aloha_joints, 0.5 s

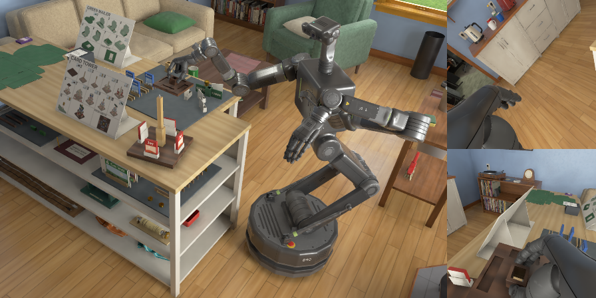R joints 66 13 -14 88 11 -96 61, 673 -205 263, 39 39 -83, 77 -63 7, 27, tips 15 25 124, 24 67 126, 6 68 125, -11 42 56, -22 42 51. L joints 61 124 -25 135 98 -77 56, 277 429 292, 0 0 -100, -86 -50 0, 96, tips 15 12 123, 21 -106 124, 4 -106 125, -13 -107 122, -28 -104 102. Torso joints 235. Base. Camera 814 1536 1183, -18 -78 -60, -98 18 7
[1.057, 2.166, -0.444, 2.355, 1.704, -1.353, 0.980, 1.00, 0.015, 0.012, 0.123, 0.021, -0.106, 0.124, 0.004, -0.106, 0.125, -0.013, -0.107, 0.122, -0.028, -0.104, 0.102, 1.160, 0.225, -0.246, 1.542, 0.194, -1.667, 1.065, 0.28, 0.015, 0.025, 0.124, 0.024, 0.067, 0.126, 0.006, 0.068, 0.125, -0.011, 0.042, 0.056, -0.022, 0.042, 0.051, 0.235, 0.000, 0.000, 0.000]

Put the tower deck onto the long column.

[1.058, 2.166, -0.446, 2.355, 1.702, -1.351, 0.980, 1.00, 0.015, 0.012, 0.123, 0.021, -0.106, 0.124, 0.004, -0.106, 0.125, -0.013, -0.107, 0.122, -0.028, -0.104, 0.102, 1.437, 0.181, -0.560, 1.327, 0.352, -1.580, 1.281, 0.13, 0.018, 0.042, 0.120, 0.023, 0.059, 0.123, 0.006, 0.061, 0.123, -0.011, 0.043, 0.056, -0.021, 0.042, 0.051, 0.235, 0.000, 0.000, 0.000]
